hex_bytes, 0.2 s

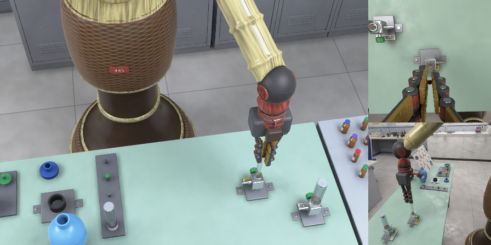R 205 1241 807, 1 100 -1, -99 1 -17, 6. Camera 2202, 0 81 59, 100 0 0

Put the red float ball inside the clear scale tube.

7FF80084E800800800F81
